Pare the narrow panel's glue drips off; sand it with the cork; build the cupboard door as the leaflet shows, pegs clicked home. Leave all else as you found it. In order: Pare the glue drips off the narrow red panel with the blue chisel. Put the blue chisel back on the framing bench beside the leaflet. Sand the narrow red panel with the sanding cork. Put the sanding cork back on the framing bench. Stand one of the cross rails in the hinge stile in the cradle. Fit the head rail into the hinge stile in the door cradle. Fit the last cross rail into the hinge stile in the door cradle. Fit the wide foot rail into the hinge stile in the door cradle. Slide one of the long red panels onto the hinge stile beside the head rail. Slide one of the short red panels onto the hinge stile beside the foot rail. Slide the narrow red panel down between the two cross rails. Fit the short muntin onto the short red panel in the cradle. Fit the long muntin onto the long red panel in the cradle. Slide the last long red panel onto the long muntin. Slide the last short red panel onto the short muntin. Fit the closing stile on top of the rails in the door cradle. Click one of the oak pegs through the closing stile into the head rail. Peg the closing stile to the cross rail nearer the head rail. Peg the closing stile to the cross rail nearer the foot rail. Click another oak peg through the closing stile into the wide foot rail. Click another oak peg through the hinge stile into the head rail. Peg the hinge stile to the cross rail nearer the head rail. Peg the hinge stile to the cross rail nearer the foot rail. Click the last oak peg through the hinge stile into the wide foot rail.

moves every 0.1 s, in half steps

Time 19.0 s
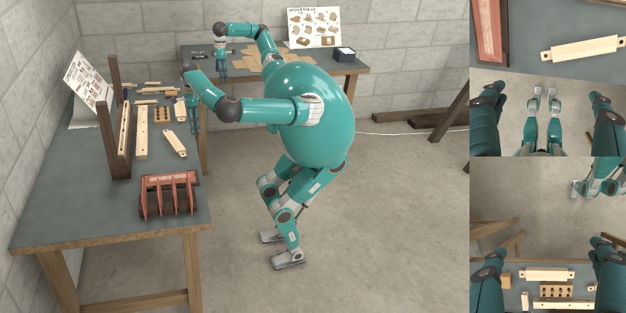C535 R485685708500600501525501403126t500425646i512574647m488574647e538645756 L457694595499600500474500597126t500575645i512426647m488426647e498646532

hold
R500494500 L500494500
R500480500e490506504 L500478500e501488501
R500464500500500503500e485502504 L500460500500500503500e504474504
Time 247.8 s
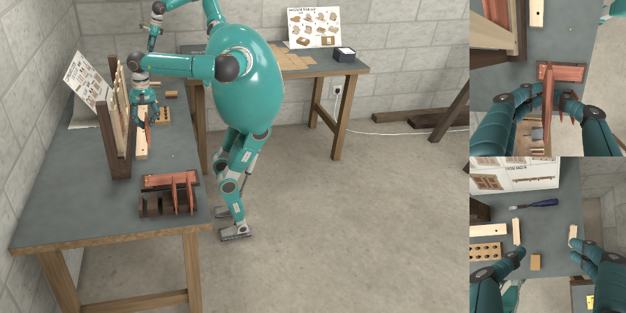C535 R386671754471596494483501599068t500457645i512542646m488542646e462602802 L420667549500600500598500520010t500514645i512487646m488487646e495612538

L468458594
L468456594
L468456594
L466458595e434482525
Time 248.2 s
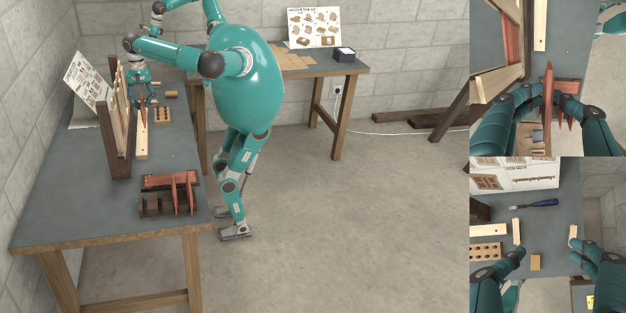C535 R386671754471596494483501599068t500457645i512542646m488542646e462602802 L414659568500600500598500520010t500514645i512487646m488487646e483610541

L466458595e431478531
L465458594e430476538
L465458594500500500500e429476542
L465460594e429476548
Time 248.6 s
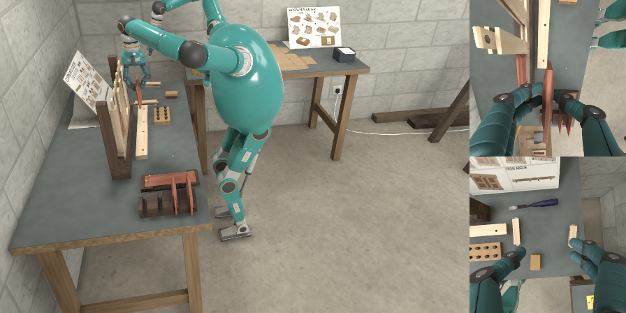C535 R386671754471596494483501599068t500457645i512542646m488542646e462602802 L405649592500600500598500520010t500514645i512487646m488487646e468604549

L465462594e432478553
L463462595e433476560
L462462594e437478565
L461466595e438478573
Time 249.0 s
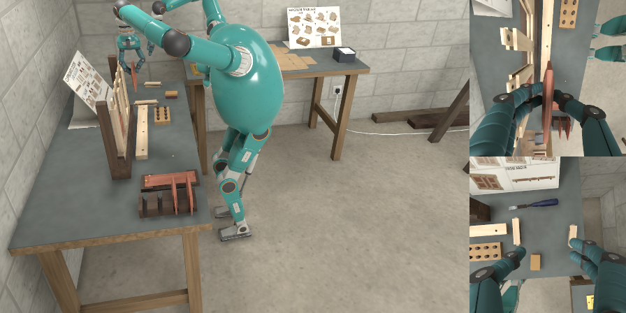C535 R386671754471596494483501599068t500457645i512542646m488542646e462602802 L398641610500600499598500520010t500514645i512487646m488487646e453599562

L459466594e442478580
L456468594e445482586
L455470593e452484590
L453478591e455490595
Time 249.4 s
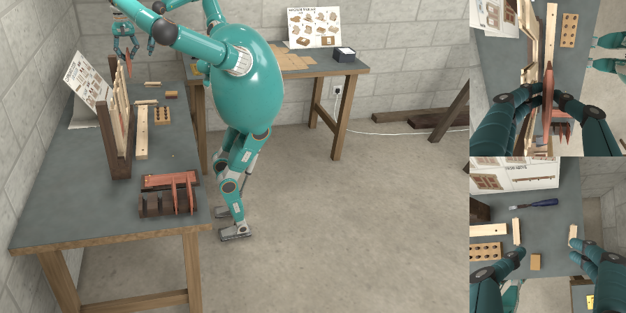C535 R386671754471596494483501599068t500457645i512542646m488542646e462602802 L387633634500600500598500520010t500514645i512487646m488487646e440595581

L456478586e465490594
L466488564500500500500e476494577
L475494543
L486496520
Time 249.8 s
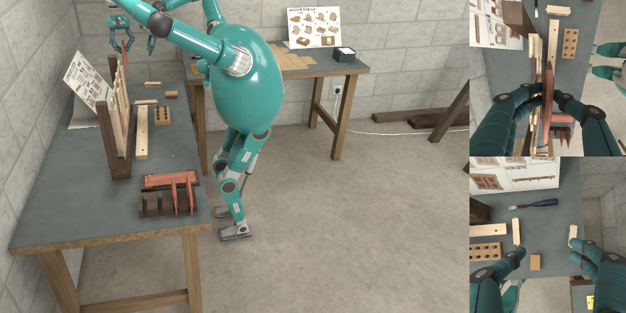C535 R386671754471596494483501599068t500457645i512542646m488542646e462602801 L380631647501600499598499520010t500514645i512487646m488487646e434594599

hold
L500500500
hold
L497500500
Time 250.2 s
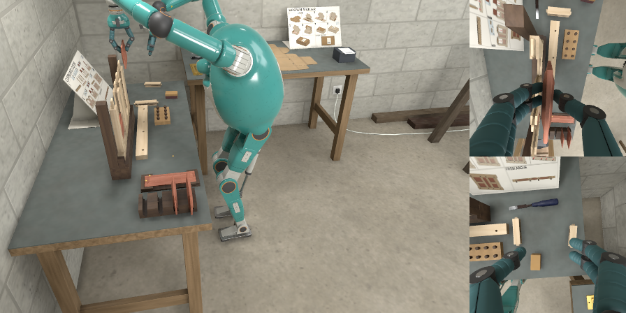C535 R386671754471596494483501598068t500457645i512542646m488542646e462602801 L380631647500600499598500520010t500514645i512487646m488487646e434594600

L482500499501502501500
L465500496500502503500
L457502495
L459504496497500503500t500474486m500522489
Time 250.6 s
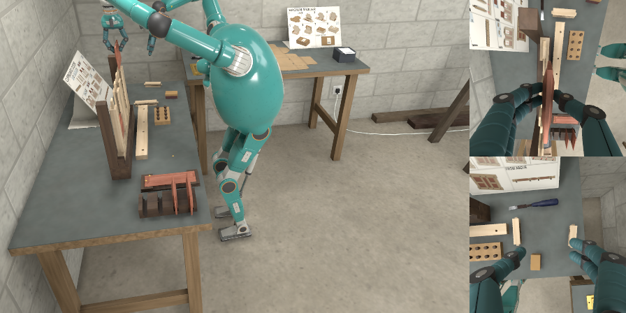C535 R386671754471596494483501599068t500457645i512542646m488542646e462602801 L373631646499600500598501520010t500514645i512487646m488487646e432596605

L476510499
L493516499
L500522500
L500524500
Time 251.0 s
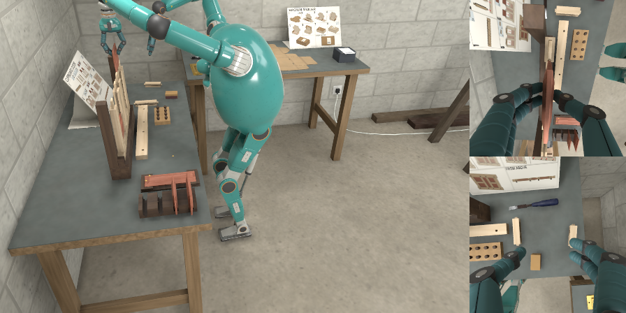C535 R386671754471596494483501598068t500457645i512542646m488542646e462602801 L371635646498600499598502519010t500514645i512487646m488487646e431598607

L500532500
L500536500
L500532500
L501526499
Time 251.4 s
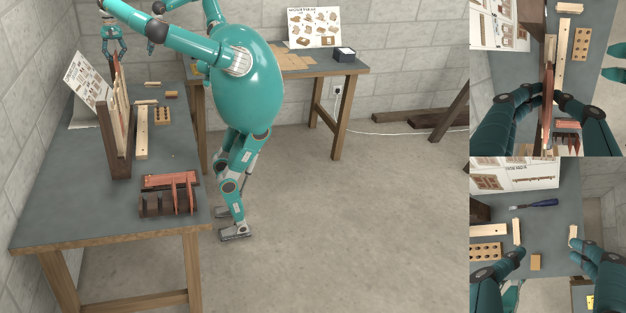C535 R386671754471596494483501598068t500457645i512542646m488542646e462602801 L370642646498600499598502519010t500514645i512487646m488487646e430601603

L500524500
L501526501
L500518500e501504493
Le504494499
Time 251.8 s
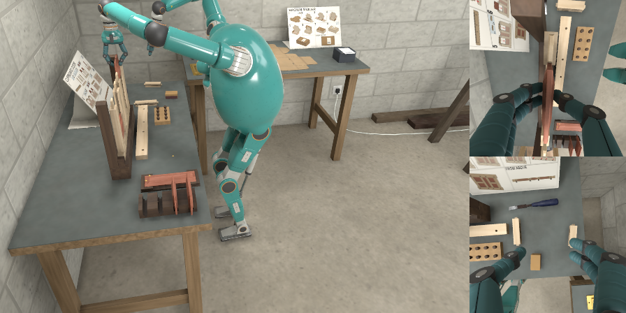C535 R386671754471596494483501598068t500457645i512542646m488542646e462602801 L370647646498600499598502519010t500514645i512487646m488487646e429603601

hold
hold
L500518500
L499538499500500503500
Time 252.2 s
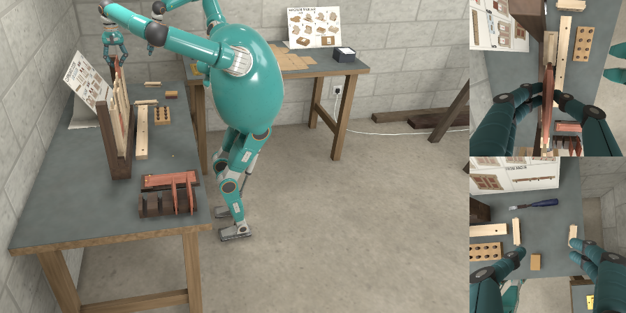C535 R386671754471596494483501598068t500457645i512542646m488542646e462602801 L370650646498600499598502519010t500514645i512487646m488487646e429603601

L500552500499500513500
L503556500495500523500
L506560500495500528500
L507562501495500531500
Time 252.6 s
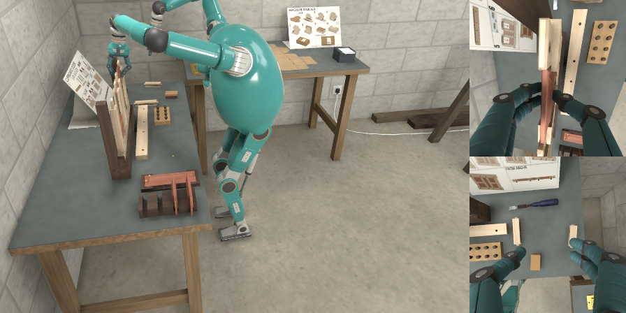C535 R386671754471596494483501598068t500457645i512542646m488542646e462602801 L370662646480598495596520519010t500513644i512486647m488486647e430606593

L506564500495500531500t500476488i500523489m500523488e508506469
L504564501495500531500e505508477
L504562501496500527500t500478489i500525488m500525487e501510487
L503566500497500520500e496520493
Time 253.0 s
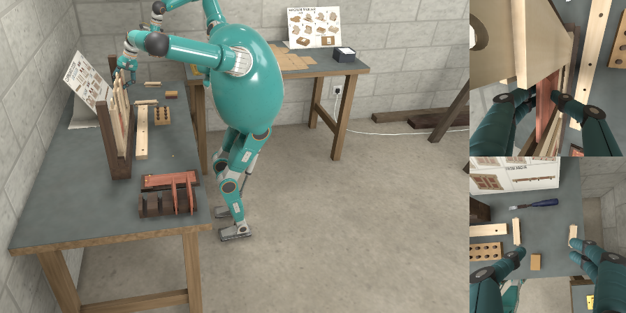C535 R386671754471596494483501598068t500457645i512542646m488542646e462602801 L371677646461592492590540518009t500511643i512485648m488485648e431609588

L499564499499500507500
L497564500500500494500
L497548500501500493500t500480491i500526487m500526486
L497536500501500496500
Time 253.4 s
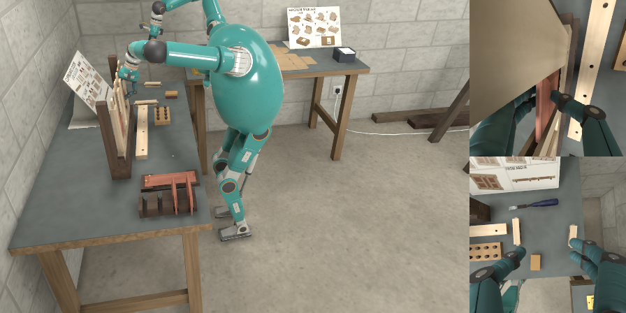C535 R386671754471596494483501598068t500457645i512542646m488542646e462602801 L371689646463593492591537518009t500511643i512485648m488485648e429616588

L499526499
L500522500
hold
L499518499t500481492i500527486m500527485
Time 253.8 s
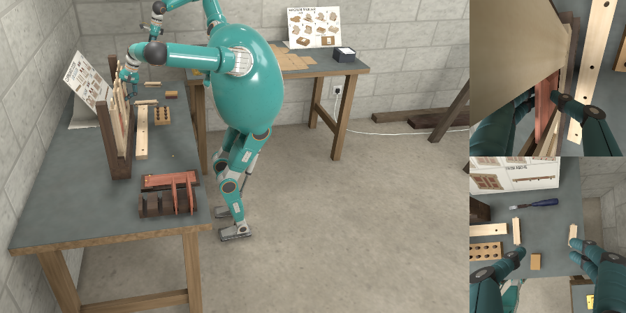C535 R386671754471596494483501598068t500457645i512542646m488542646e462602801 L371690646463593493591538518009t500511642i512485648m488485647e429617588

L499518499
Lt500478489i500525488m500524489
L499516499
L499508499
L499500499
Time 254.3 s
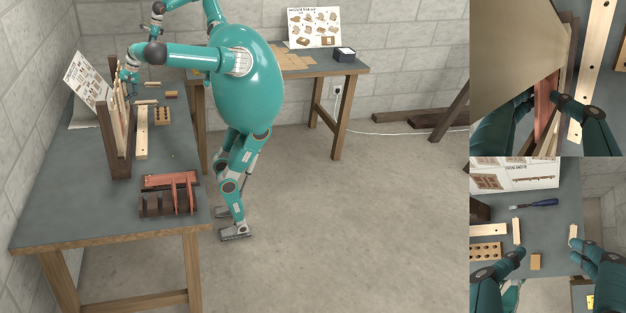C535 R386671754471596494483501599068t500457645i512542646m488542646e462602801 L371690646463593493591538518009t500510642i512484648m488484648e428617588

L497490500
L497480500
L499484499
hold
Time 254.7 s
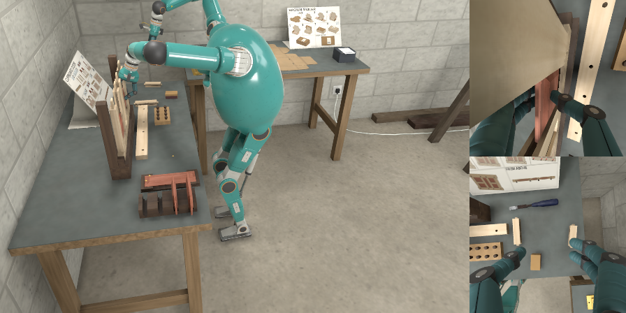C535 R386670754471596494483501598068t500457645i512542646m488542646e462602801 L371689646464593492591537518009t500511642i512484648m488484648e429617588

L497496500
hold
hold
L500498500
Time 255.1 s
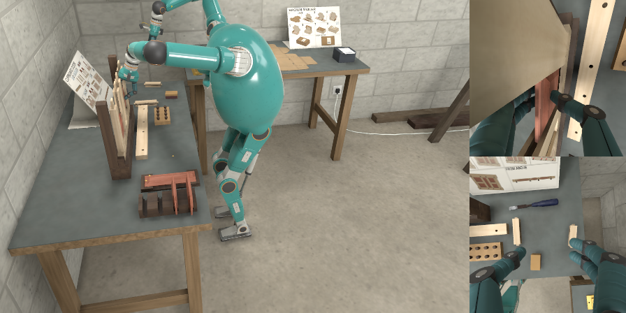C535 R386671754471596494483501598068t500457645i512542646m488542646e462602801 L371689646464593492591537518009t500511642i512484648m488484648e429617588

L501500501
L500506500
L500514500e499500504
L500520500
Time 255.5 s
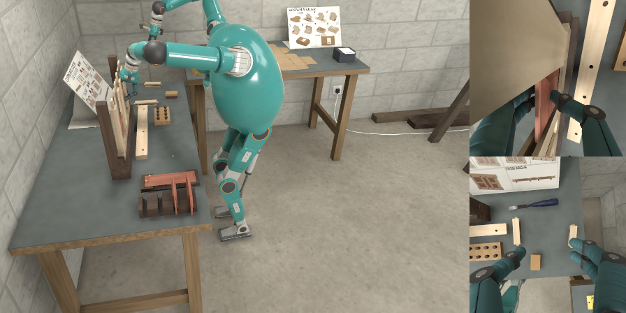C535 R386671754471596494483501598068t500457645i512542646m488542646e462602801 L371691646463593492591537518009t500511642i512484648m488484648e429617588

L500518500
L500514500
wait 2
Lt500483492i500519492m500519492
Lt500494498i500507498m500507498
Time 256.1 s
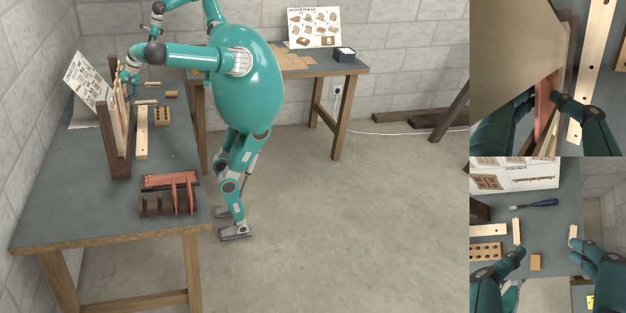C535 R386671754471596494483501599068t500457645i512542646m488542646e462602801 L371692646463593492591537518010t500511642i512484648m488484648e428618588

Lt500501500i500499500m500499500
Lt500502500i500498500m500498500
Lt500504500i500498499m500498499
Lt500504500i500497499m500497499
